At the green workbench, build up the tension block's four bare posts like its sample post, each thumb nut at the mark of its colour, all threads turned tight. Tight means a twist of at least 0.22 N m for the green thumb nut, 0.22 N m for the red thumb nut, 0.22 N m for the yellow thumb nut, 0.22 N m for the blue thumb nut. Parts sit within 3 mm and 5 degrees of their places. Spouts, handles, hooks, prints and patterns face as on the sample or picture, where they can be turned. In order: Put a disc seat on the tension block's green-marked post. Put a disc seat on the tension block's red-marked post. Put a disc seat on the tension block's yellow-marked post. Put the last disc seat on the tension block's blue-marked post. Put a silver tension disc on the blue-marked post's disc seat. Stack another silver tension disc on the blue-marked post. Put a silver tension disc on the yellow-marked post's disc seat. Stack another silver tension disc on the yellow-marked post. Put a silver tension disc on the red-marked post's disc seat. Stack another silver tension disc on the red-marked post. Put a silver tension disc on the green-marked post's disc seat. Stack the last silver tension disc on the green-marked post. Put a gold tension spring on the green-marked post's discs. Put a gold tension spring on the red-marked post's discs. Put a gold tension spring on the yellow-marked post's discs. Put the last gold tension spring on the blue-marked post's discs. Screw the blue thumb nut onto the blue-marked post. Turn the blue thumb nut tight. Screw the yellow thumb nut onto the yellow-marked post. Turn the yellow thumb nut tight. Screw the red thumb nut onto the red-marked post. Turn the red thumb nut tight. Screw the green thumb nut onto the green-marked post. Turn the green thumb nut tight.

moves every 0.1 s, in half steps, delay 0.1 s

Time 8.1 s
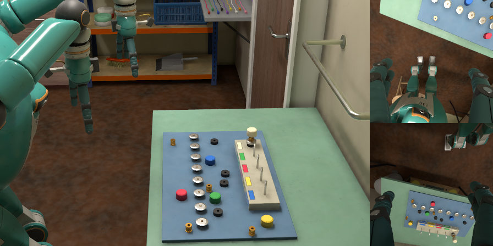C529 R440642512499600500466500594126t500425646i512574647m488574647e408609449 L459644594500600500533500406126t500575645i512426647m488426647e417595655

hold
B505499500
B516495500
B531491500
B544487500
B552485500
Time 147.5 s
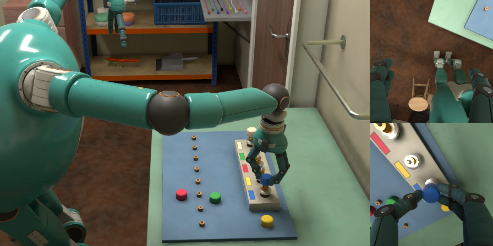C529 R555698525500600501581501442023t500478645i512518646m488518645e492629486 L445644652500600500533500406126t500575645i512426647m488426647e399599710

R498502499500612500500t500516494i500487495m500491497e497492497
R499502497500612500500i500486495m500490497
R498502499500610500500t500516494
R498502499500610500500
R498502499500610500500
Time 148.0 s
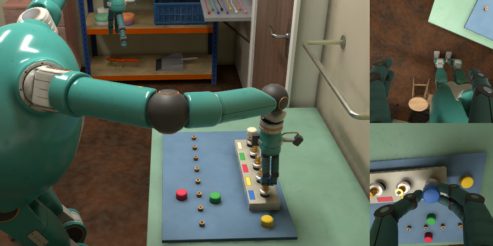C529 R555698525501600501491501400023t500478645i512517646m488518645e492628486 L445644652500600500533500406126t500575645i512426647m488426647e399599710

R498502499500612500500
R498502499500610500500e501490503
R498502499500610500500
R498502499500610500500
R500502500502612501500
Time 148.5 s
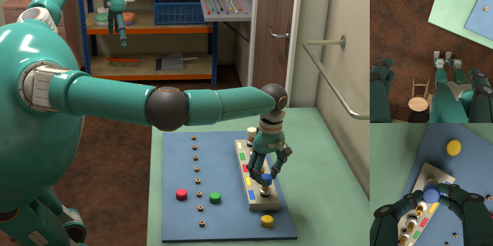C529 R554698525501600500409501458022t500478645i512517646m488518645e492626486 L445644652500600500533500406126t500575645i512426647m488426647e399599710

R500502500502610501500
R499502502500610500500
R499502502500610500500
R500502500500610500500
R500502500500610500500e502492505
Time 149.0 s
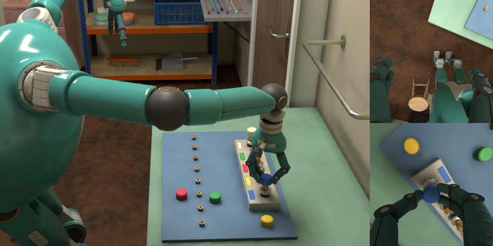C529 R554698525501600500418501557022t500478645i512517646m488518645e492626486 L445644652500600500533500406126t500575645i512426647m488426647e399599710

R500502500500610500500
R500502500500610500500
R500502500500612500500
R500502500500610500500
R500502500502610501500
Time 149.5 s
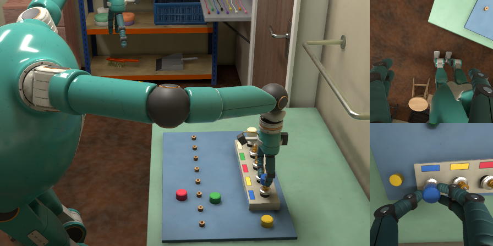C529 R554698525500600499508501600022t500478645i512517646m488518645e492625487 L445644652500600500533500406126t500575645i512426647m488426647e399599710

R500502500502602501500
R500502500500564500500
hold
R500502500500504500500
hold
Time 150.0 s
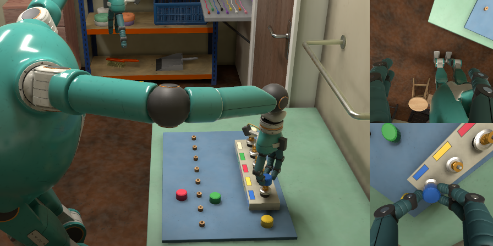C529 R554698525500600500562500578022t500478645i512517646m488518645e492625487 L445644652500600500533500406126t500575645i512426647m488426647e399599710

hold
Rt500513496i500490497m500493498
Rt500504499i500496499m500497499
Rt500499500i500501500m500501500
Rt500498500i500502500m500502500
Rt500497500i500503500m500503500
Rt500496500i500504500m500504500
Rt500497500
Rt500499500i500504500
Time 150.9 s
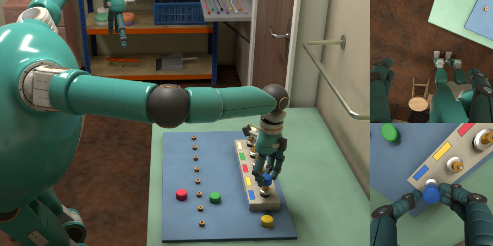C529 R554699525500600500563500578031t500474645i512522647m488522646e492625487 L445644652500600500533500406126t500575645i512426647m488426647e399599710

R502498501500492500500i500504500m500502501
R502498501500454500500m500502501e501494503
R500500500500414500500m500502501
R501500498500394500500
R503498499500392500500m500501500
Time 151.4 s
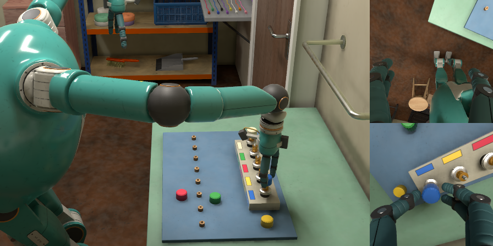C529 R554699525500600500524500597035t500473645i512526647m488525647e492624487 L445644652500600500533500406126t500575645i512426647m488426647e399599710

R503500499500392500500
R502502501500392500500
R500502500498390499500
R499500502500390500500
R500500500500392500500e500498500
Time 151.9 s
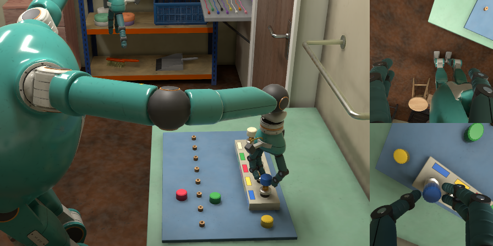C529 R555699525501600500429501570035t500473645i512526647m488526647e492626487 L445644652500600500533500406126t500575645i512426647m488426647e399599710

R500500500500392500500
R500500500500390500500
R500500500500390500500
R499500502500390500500
R499500502500392500500
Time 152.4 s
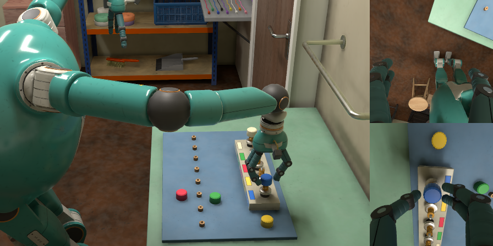C529 R555698525501600500403501476035t500473645i512526647m488526647e492627487 L445644652500600500533500406126t500575645i512426647m488426647e399599710

R499500502500390500500
R499500502501390498500e497498497
R498502499500390500500
R498500499500390500500
R498502499500390500500
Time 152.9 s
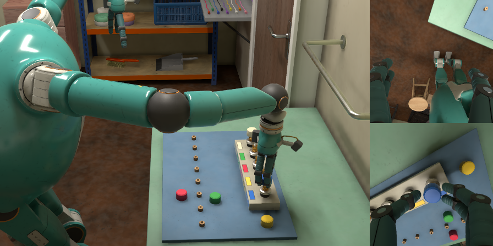C529 R555698525500600501471501404035t500473645i512526647m488526647e492627486 L445644652500600500533500406126t500575645i512426647m488426647e399599710

R500500500500392500500
R498500499500392500500
R498500499500390500500
R499500497500390500500e500496500
R498500499500390500500
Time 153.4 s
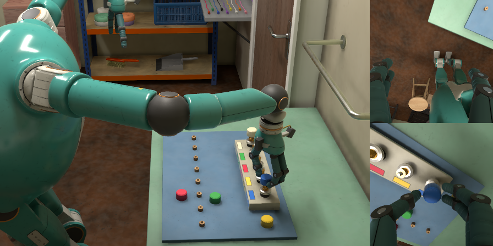C529 R554699525500600501567501425035t500473645i512526647m488526647e492629486 L445644652500600500533500406126t500575645i512426647m488426647e399599710

R501498498500390500500
R499500497500392500500
R499502497500392500500t500504499i500496499m500497499
R501502498500398500500t500503500i500496500m500497500
R502498501500438500500t500504500i500495500m500496500
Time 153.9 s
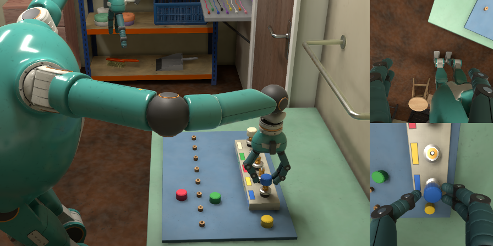C529 R554699525500600500598500518033t500475645i512524646m488525646e492629486 L445644652500600500533500406126t500575645i512426647m488426647e399599710

R500498500500492500500t500503501i500496501m500496501
R500500500500546500500t500504500i500495500m500496500
R499500502500588500500t500504500i500499500m500495500
R499500502500606500500t500499500m500498500e501492503
R500500500500610500500t500506498i500494498m500495498
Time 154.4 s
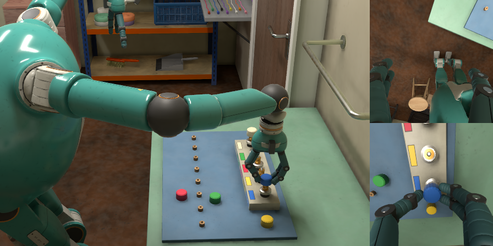C529 R554698525500600500600500491025t500479646i512521647m488521647e492630486 L445644652500600500533500406126t500575645i512426647m488426647e399599710

R502500501500610500500t500512496i500488497m500491497
R502502501500608500500t500517493i500486495m500487495
R502500501500608500500t500515494i500488496m500490496
R500500500500610500500t500516494i500488496m500489497
R502500501500610500500t500517493i500487495m500489496e498492499
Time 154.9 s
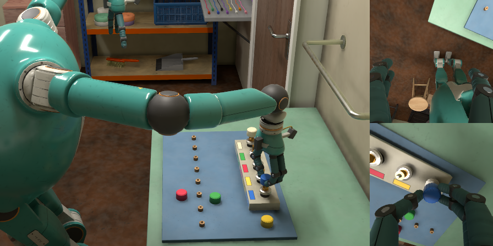C529 R554699525500600501544501410023t500479645i512519646m488519646e492629486 L445644652500600500533500406126t500575645i512426647m488426647e399599710

R502500501500610500500
R503500499500608500500i500487496
R503500499500608500500
R503500499500610500500t500515495i500489497m500490497
R501500498500610500500t500516494i500487496m500488496
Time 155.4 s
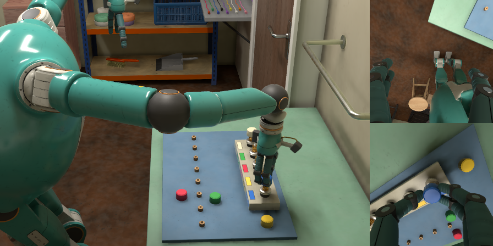C529 R555699525500600501446501416022t500480645i512519646m488519646e492628486 L444644652500600500533500406126t500575645i512426647m488426647e399599710

R501500498500610500500e498494499
R501500498500610500500
R501500498500608500500
R501500498500608500500
R501500498500608500500e501492503
